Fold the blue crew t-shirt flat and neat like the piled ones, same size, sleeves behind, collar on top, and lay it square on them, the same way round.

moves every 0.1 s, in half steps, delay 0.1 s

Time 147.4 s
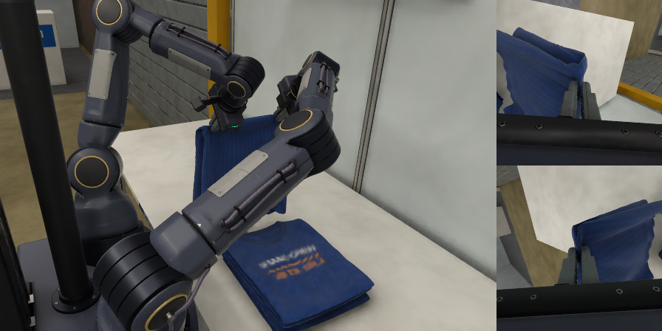C526 R522591507466571562534571438005e524564396 L478591483466570562467429562005e429523471

R512524505502502498500 L512524505
R512524501 L512524501
R512526497 L512524497
R517524489 L515524489
R519522479 L519524479
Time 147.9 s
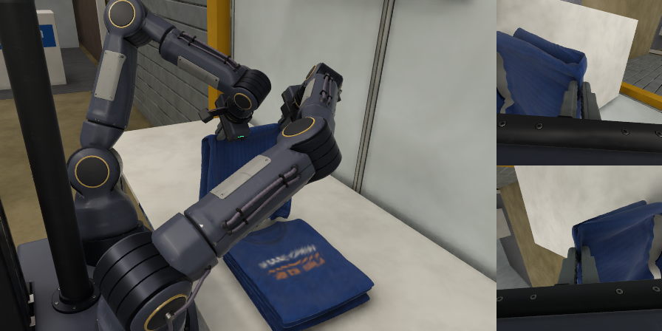C526 R526598508467571562534571438005e526567396 L482598484466570562467429562005e435525472

R520522471 L520524471
R520522467 L520524467
R520522465 L518524465
R518522463 L518524463
R520524459 L520524459
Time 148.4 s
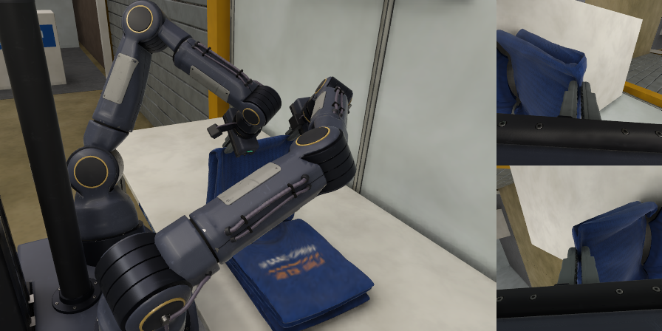C526 R532605501467571563534571438005e532568387 L488605477466570562467429562005e446528470

R522524455 L522524455
R523524451 L523524453
R523524451 L523524453
R523524453 L523524453
R524524455 L521526453e547524483
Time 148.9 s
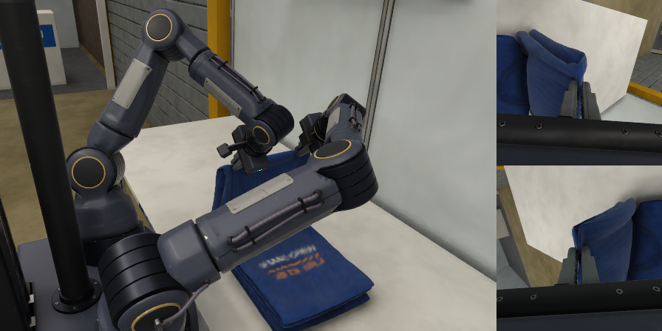C526 R538612489467571563534571438005e538570375 L494611465466570562467429562005e458533465

R522526455 L522526455e545526484
R520528457 L520526459
R518526459 L520526461
R518526461 L518528461
R518528463 L518528461
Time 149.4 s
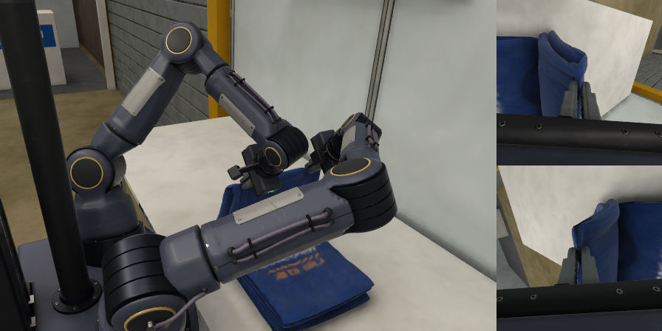C526 R544619478467571563534571438005e541572365 L500619454466570562467429562005e468539460

R518528463 L518528463
R516528463 L516528465
R516526465500498500500 L514526467
R514526467 L514526467
R514526469 L514526469
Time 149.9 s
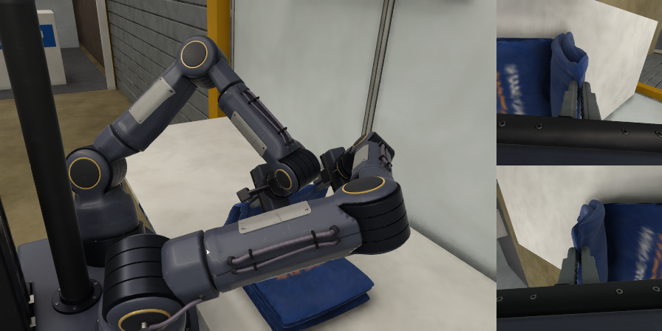C526 R549626469466570562534571438005e544576358 L505626445466570562467429562005e476545453

R514524471 L514526471
R514524471 L513524473
R511522473 L511522473e523526485
R511522477 L511522475
R511520479 L511522477
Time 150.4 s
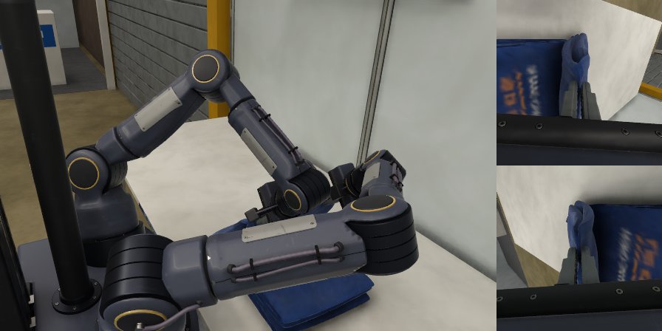C526 R553633461466570562534571438005e545579352 L509633438466570562467429562005e482551448

R509518479 L509518481
R503510488 L503510488
hold
hold
R496498500
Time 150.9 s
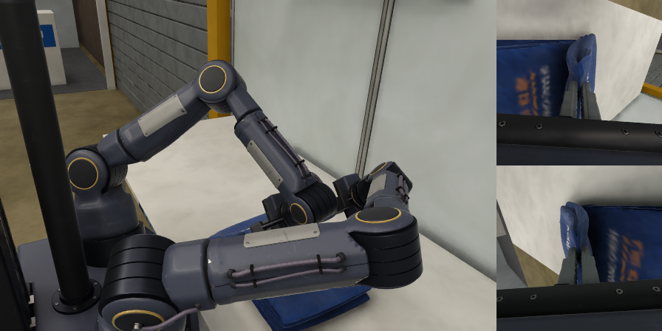C526 R555636458466570562534571438005e545581350 L511636434466570562467429562005e484553445

hold
hold
hold
R500502496 L500504496
R503508490 L503510490
R507516484 L505516484
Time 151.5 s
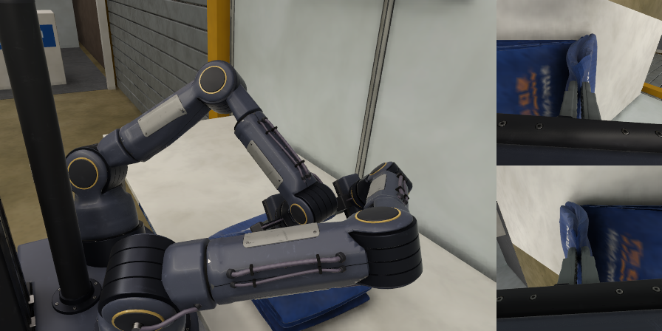C526 R555637457466571562534571438006e545581349 L511637433466570562467429562005e485554444

R509520479 L509518479
R511522475e505524484 L511522477
R513526473 L513526473
R512528471 L512530471
R514530469 L512532469
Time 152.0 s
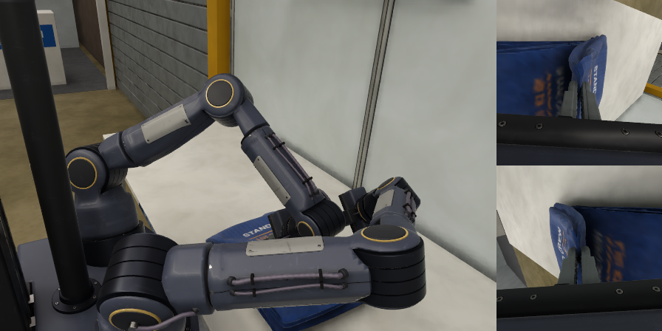C526 R559644451466570562534571438006e546586345 L515644427466570563467429562005e489560438

R516532467 L514534469
R514534469 L516534467
R514534469 L516534467
R514534469 L514534469
R514532471 L513532473e511540477
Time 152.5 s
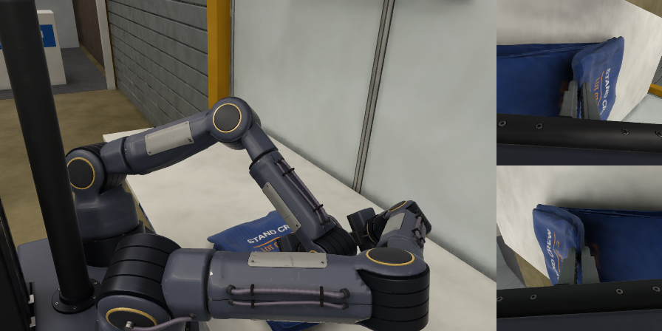C526 R563653442466570562534571438006e546592339 L520653418466570563467429562005e493570429

R513532473 L511532473e509540479
R511528475 L511528475
R511524477e499526488 L511526477
R509522479e499532488 L507522482
R505520484e499530490 L505520486
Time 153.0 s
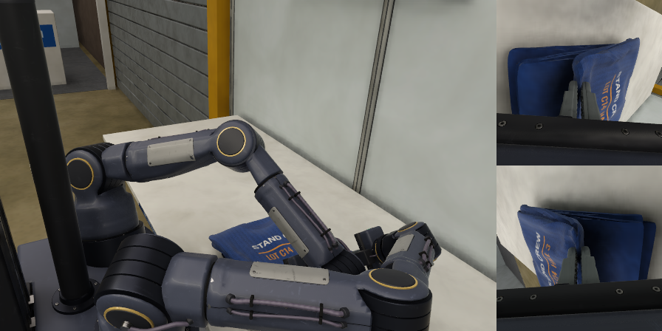C526 R567660436466570562534571438006e546598336 L523661412466570563467429562005e495579423

R505514488e500518494 L505514488
R504510492e500510498 L503510490
R500504496e502506500 L500506496
Re500504500 L498502500
R498498500 L498498500
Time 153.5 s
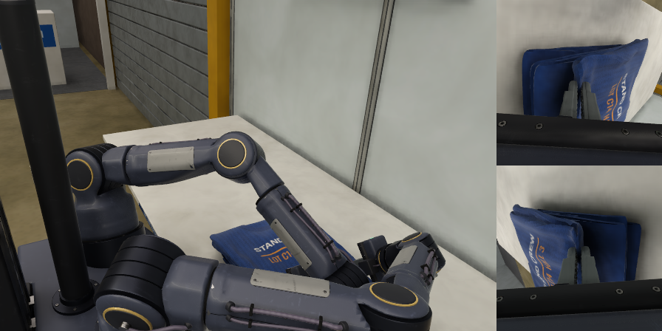C526 R568663434466570562534571438006e546601334 L524663410466570563467429562005e495583421

R498498500
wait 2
R500500498 L498500498
R502502494 L502502494
R503504488498500500500 L503504490498500498500
R505504484 L505506486
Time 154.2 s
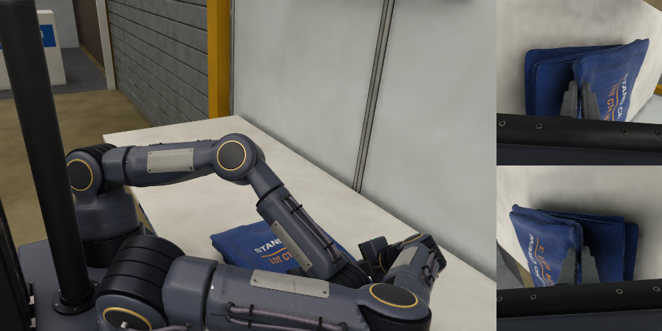C526 R568664433466571562534571438006e546601334 L525664409466571562467429562005e495584420

R509506481498500498500 L507508484
R511508481 L509508481
R509508481e497522490 L509508481498500498500e497516486
R507508484498500498500e495526488 L509508481
R505508486 L507508486
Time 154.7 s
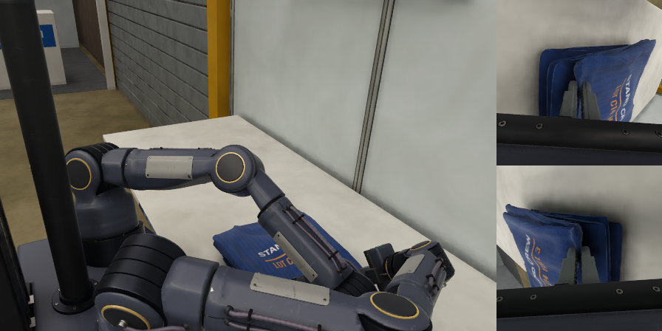C526 R571666428467571562534570437006e545604331 L527665404467571562466430563005e495589415

R503506490 L503508490
hold
hold
hold
R500498498498500498522 L498500498496500496522
R500494498 L498496498
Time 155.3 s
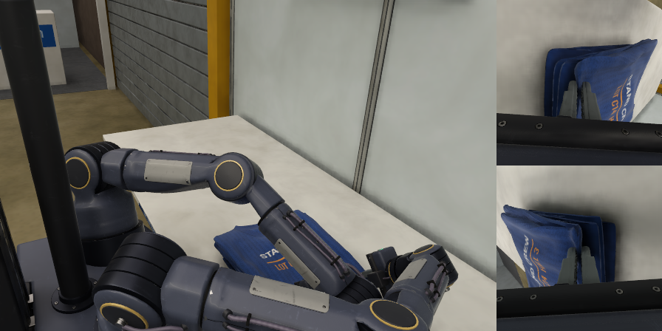C526 R572666427467571562534570438006e545605331 L528666403466571562467429562006e494590414

R500492498496500498500 L500494498
R498492498 L500492498
R498490500 L498490498496500498500
R498488500498500498500 L498488498
R500490496496500496500 L500492496496498496500
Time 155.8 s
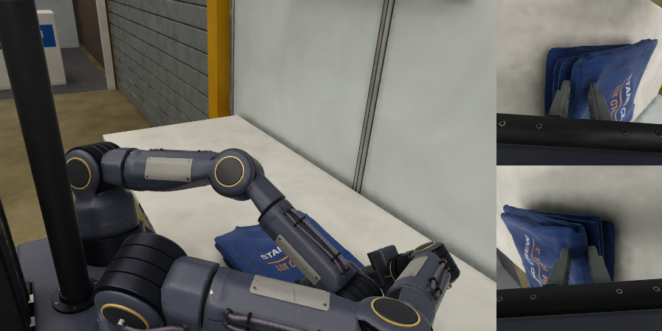C526 R572664426467572561534569436028e545603330 L528664403467573561466431564028e494588415

R503494488494500494500 L503496488494498496500
R505498484492500494500 L507498484492500494500
R507498484492500496500 L507500484492500494500
R507498484490500497500 L507498484490500495500
R507498484490500495500 L507498484490500495500
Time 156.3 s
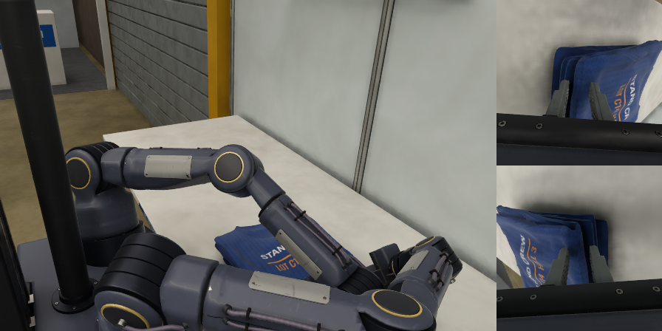C526 R574664423470577556537564432028e545599330 L530664399470577556463436568028e494587414

R505498484490500495500 L505498486490500495500
R505498484490500495500 L505498486490500495500
R505498486490500495500 L505498486490500495500
R505496488490500493500 L503498488490500495500
R503496490490500493500 L503498490490500493500
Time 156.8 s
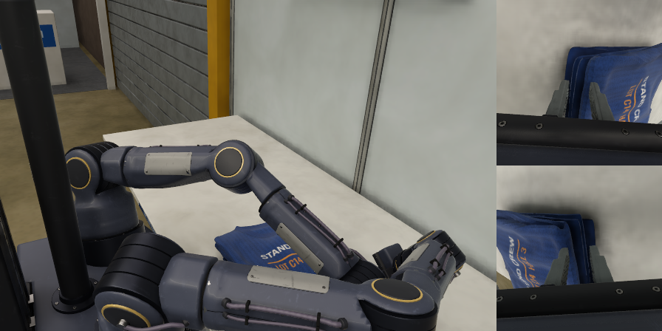C526 R576664419474583549540555427028e545594331 L532664395473583549460445573028e494584416

R504496492488500493500 L504496492488500493500
R502494494488500495500 L502494492488500493500
R502490494488500493500 L500490494488500493500
R500482494488498493500e501480514 L500482496488500493500
R500470496486500493500e499472516 L500470498486500493500
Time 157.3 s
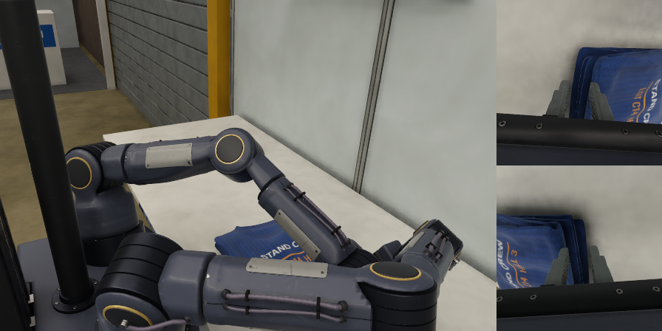C526 R578662417479590539543545421028e545588333 L534662393479589539457455579028e494578421

R498460498486500493500e495462514 L500460498486500493500
R498448498486500493500e495456518 L498450498486500493500
R498446498486500493500e493460516 L496448498486500493500
R498446500488500493500 L498446500488500493500
R494442506488500493500 L494442506488500493500
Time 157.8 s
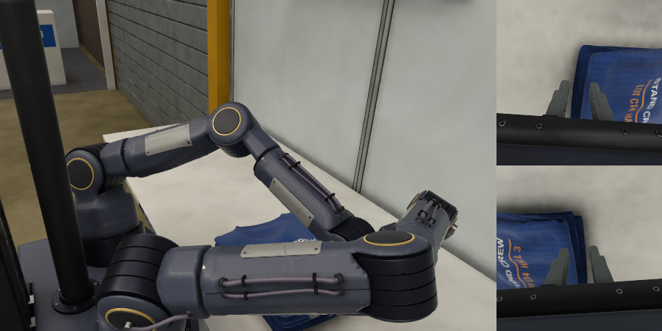C526 R578651416485595528545531417028e543577337 L534651392485595527455469583028e492567430

R489438515488500493500 L491438515488500495500
R483432525488500493500 L483432527488500495500e479452557
R480428533488500495500 L480428533490500495500e471450564
R476424541490500495500 L476424541490500495500
R472428546490500495500 L472428544490500495500
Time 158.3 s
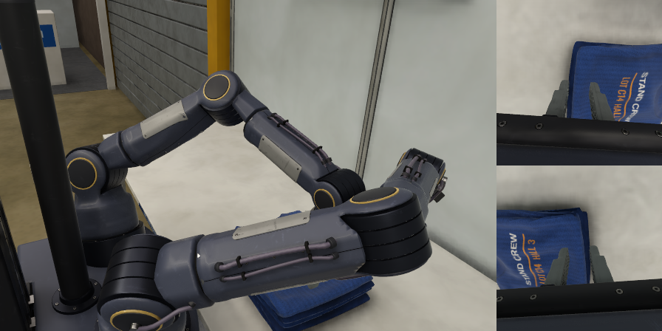C526 R575634421491598517547520414028e540566346 L531634398491598518453480586028e484553445

R471432548490500495500 L471432548490500495500
R473440548490500495500 L471440548492500496500
R472448546492500494500 L474448545492500496500
R474454545494500496500 L474454543492500496500
R472460546494500496500 L472460546494500496500e457478552
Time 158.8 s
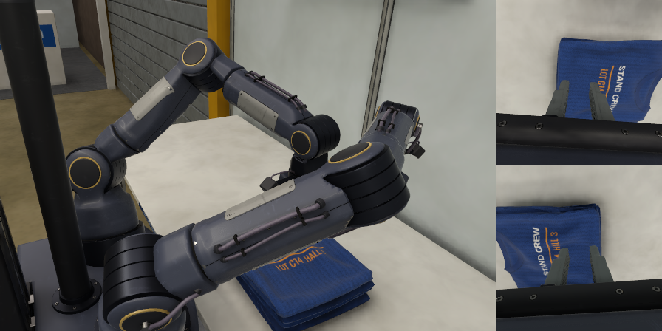C526 R568618433495599509547510412028e536559359 L525618410495600509453490588028e472542460

R472466546494500496500 L472466546494500496500
R472468546494500496500 L473468548494500496500
R471470548494500496500 L473470548494500498500
R471474548494500496500 L473474548496500498500
R472478546494500496500 L472476546496500498500
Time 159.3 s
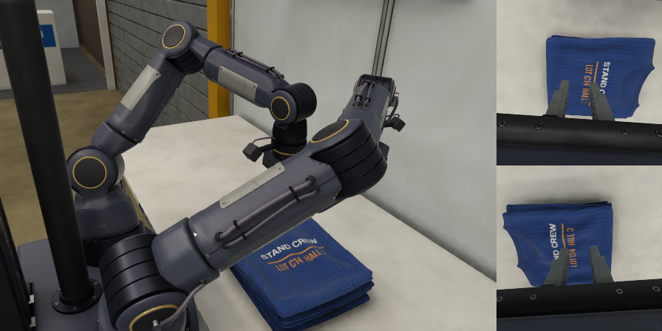C526 R562610446498600503548504412028e532557373 L518610422498600503453496588028e459536471

R472480546 L472478546496500498500
R474482541498500498500 L474484541496500498500
R483490525498500498500 L483490527
R492496508
hold
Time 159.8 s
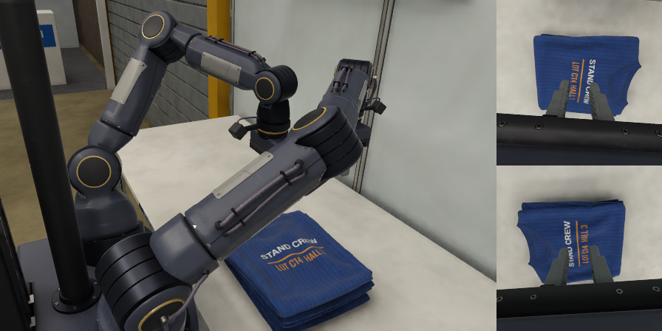C526 R556606455500600500547500412028e528557382 L513606432500600500453500588028e450533476

hold
hold
hold
B500503500
B500514500
B500528500
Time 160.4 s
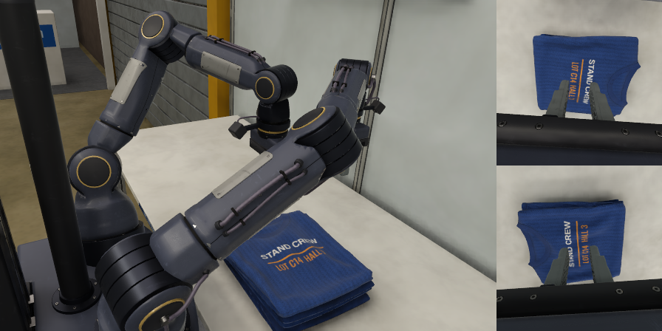C526 R556606455500600500547500412028e527557384 L513606432500600501453499588028e449533478

B500543500
B500553500
B500560500
B500560500
B500557500
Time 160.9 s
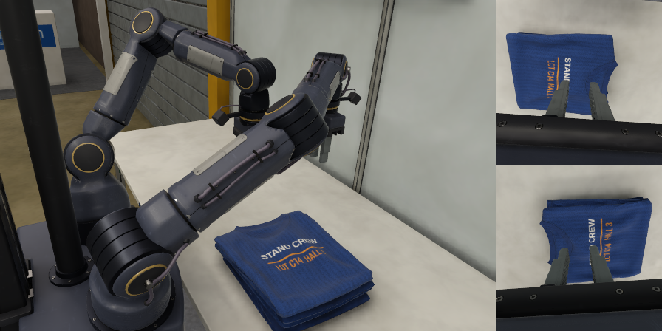C526 R544606478500600500548500412028e514557408 L500606455500600500453500588028e436533501

B500553500
B500542500
B500529500
B500513500
hold
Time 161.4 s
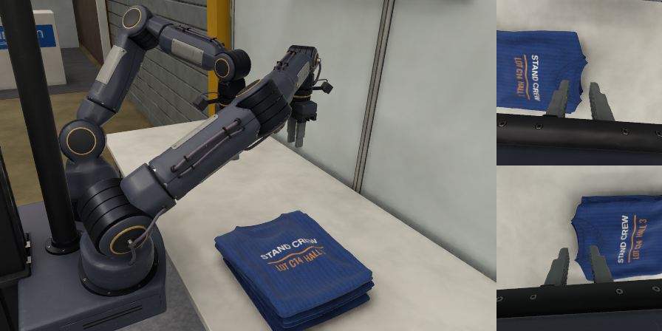C526 R533606498500600500548500412028e505557424 L489606474500600500453500588028e427533518

hold
hold
hold
hold
hold
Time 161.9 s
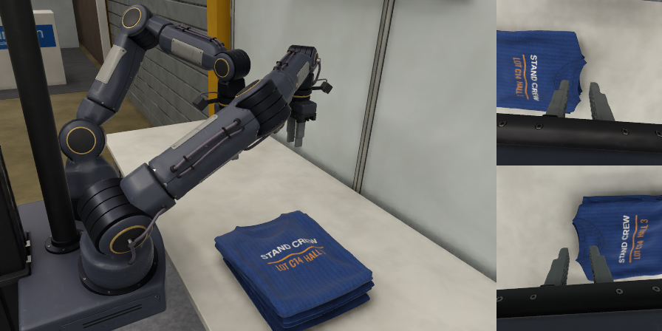C526 R533606497500600500547500412028e505557424 L490606473500600500453500588028e427533518

hold
R508510494500500500540 L495508486500500500540
R520522491500500500540 L491520474500500500540
R529534486500500500540 L488528467500500500540
R533540484500500500540 L486534461500500500540
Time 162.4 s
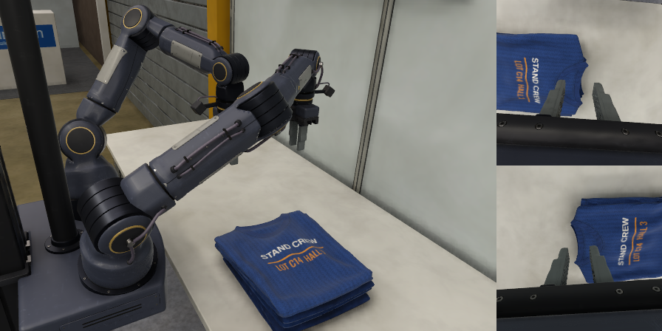C526 R537611495500600500547500412028e507559423 L489610469500600500453500588052e429534516

R537546484500500500540 L486540457500500500540
R539550484500500500540 L486546455500500500533
R543556484500500500540 L485550453
R541560482500500498528 L485554453
R539564484 L486560455
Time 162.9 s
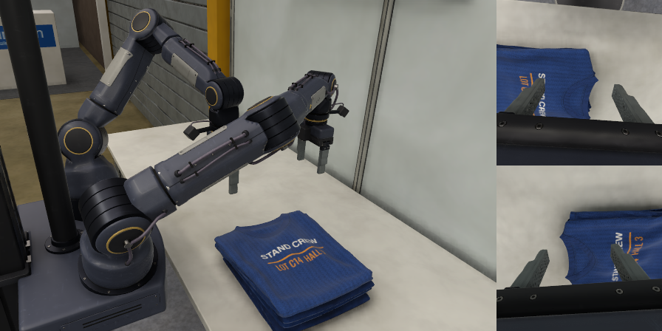C526 R548624491500600500547500412099e511566422 L485622457500600501453499588099e436536511

R539564484 L486564455e543522480
R537564486 L488564461e543526480
R533564488502500500500 L490566464e541526478
R528562491 L492564470e539524476
R526556491 L493562474e537524476
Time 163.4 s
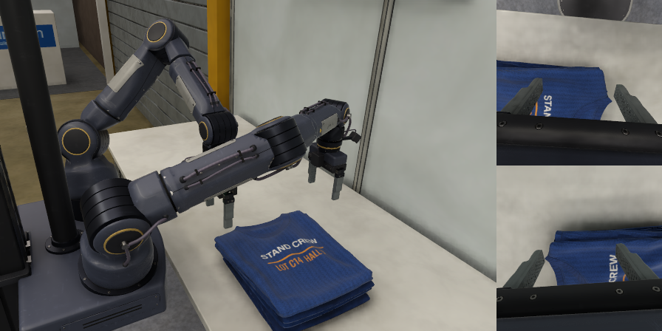C526 R558642488500600500547500412099e515576422 L483640447500600501453499588099e447542505

R520556493 L493560478e535526478
R516552495 L495558484
R512544497 L497552488
R510538497 L498546492
R506532498 L498538494
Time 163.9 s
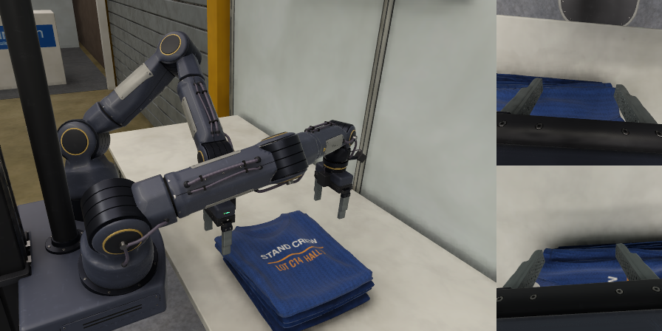C526 R563655487500600500548500412099e517584424 L482654443499600501453499588099e455548499

R502528500 L498532496
R500528500 L498532498
R498532500 L498532498
R498540498 L498538500
R498544498 L498544500e522528495
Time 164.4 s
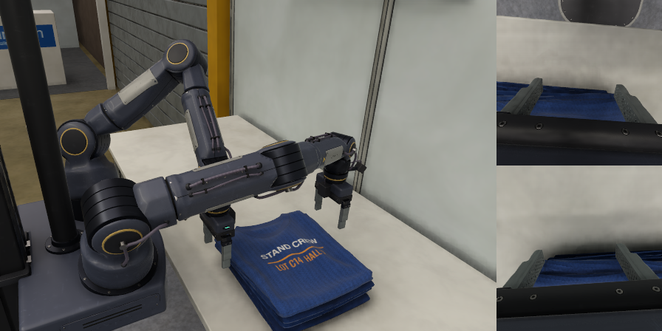C526 R563664487500600500547500412099e517589425 L482664443500600500453499588099e459552495

R498544500 L498544500
R498534500 L498536500
R496520500 L498520500
hold
hold
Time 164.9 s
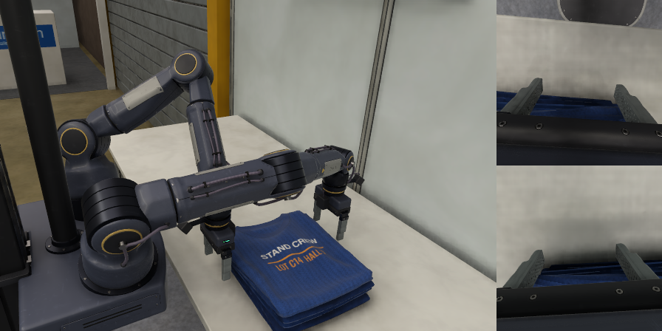C526 R563671487500600500547500412099e517593426 L482671443500600500453500588099e463557494

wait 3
R496498498 L500500502
R492498496 L504500504
R490498495e505504490 L506500506
R488496495 L506498506
R488496493 L508498506
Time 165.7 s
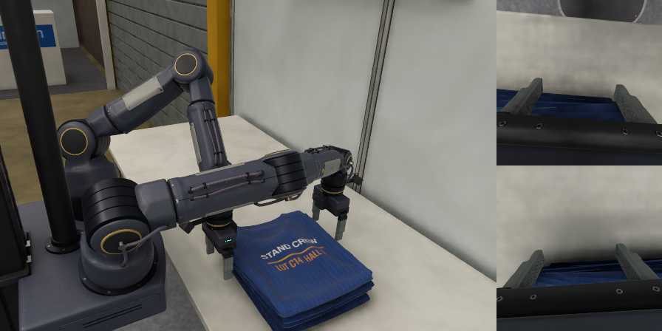C526 R562671486500600500548500412099e518593423 L484671444500600500453499588099e463557495

R488496493 L508498506
R488498495 L508498506
R488498495 L508498506
R488496495 L510498505
R488496495 L508500506
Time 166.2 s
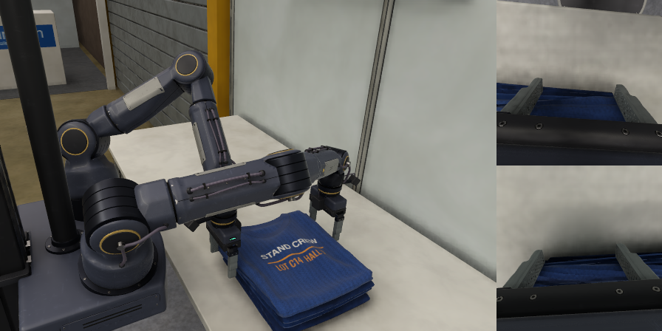C526 R559671485500600500548500412099e519590420 L487671445500600500453500588099e463558496

R488498495 L508498506
R488498495 L508498506
R490498495 L506498506
R490496497 L504500504
R490494497 L504496504
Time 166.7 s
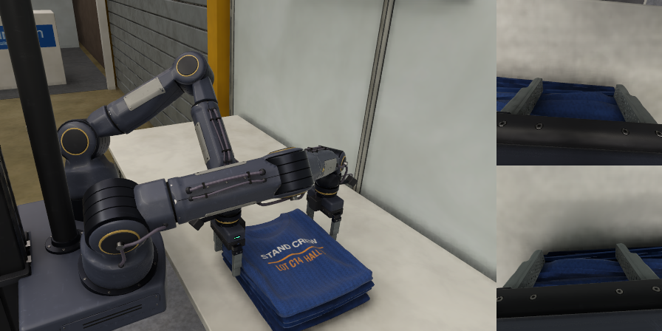C526 R557671483500600500547500412099e520589418 L489671446500600500453500588099e463559497

R492492496 L504494504
R490492495 L504492504
R488492495 L504492502500500498500
R488492495 L504490502
R488494495 L504492504
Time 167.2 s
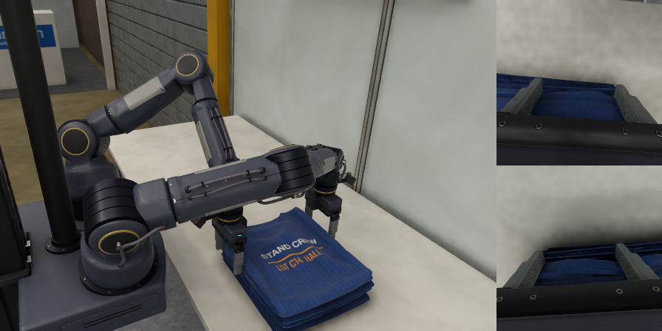C526 R556669483501600501547500412099e520586416 L490670447500600500452500588099e463558498

hold
hold
hold
hold
R502500502 L496496498
R508498506 L490496495
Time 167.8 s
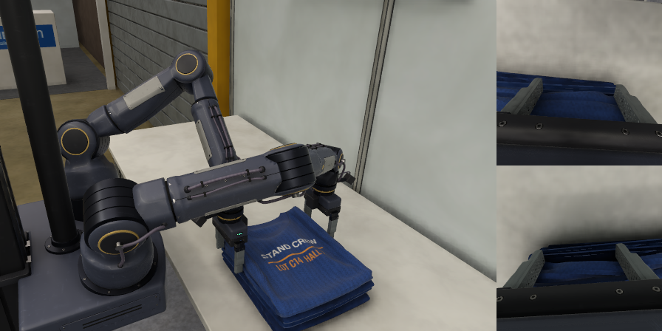C526 R555668482500600501547501412099e520586416 L490669447500600500452500588099e462558498

R515496509498498500500 L486494493
R517494511 L483494491
R515494509 L481496491
R512494507 L484496493
R510488505 L488488495
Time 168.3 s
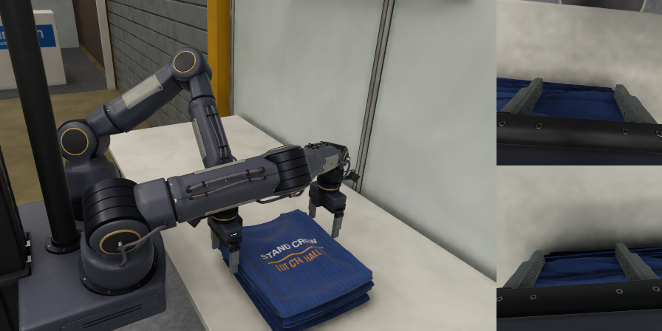C526 R560668485500600500548500412099e519589421 L486668445500600500452500588099e461556496

R504478504 L492478496
R500468502 L494468498e491490515
R500464502 L496464498
R500458502 L496460498
R500456500 L498454498
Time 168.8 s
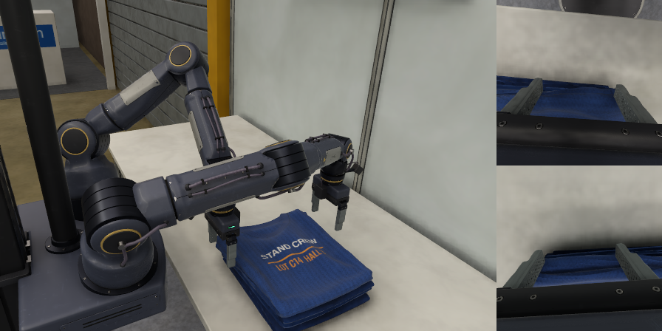C526 R561660486500600500548500412099e518585421 L485661444500600500452500588099e458552498

R500448498 L498448498
R496446496 L500446498
R494442494 L504442500
R492438492 L506438502
R489434491 L510436503
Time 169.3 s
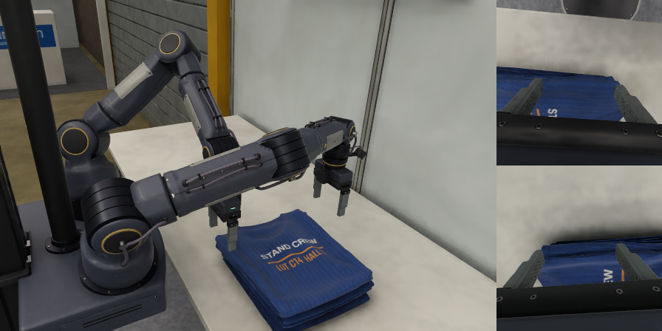C526 R561646484500600500548500412099e517578420 L486646444500600500452500588099e452545501

R485434489e495472486 L512436503e481488515
R483434487 L516434503e483490515
R483436485 L518434503
R481434483 L520434505
R477434481 L522436505
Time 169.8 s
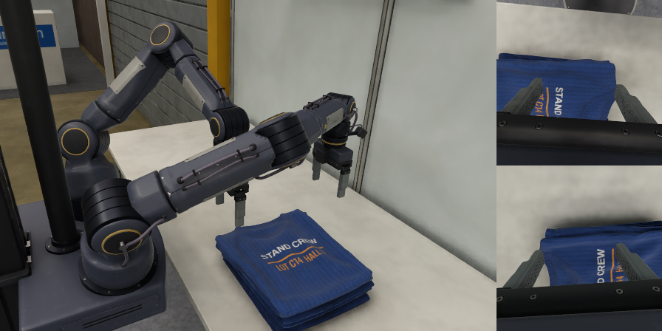C526 R557629481500600500548500412099e515568414 L491629445500600500452500588099e447541503

R475438479 L524440507
R475442479 L524442507
R475444479 L525444509
R475446479 L524448507
R477454481 L522454507e506504500
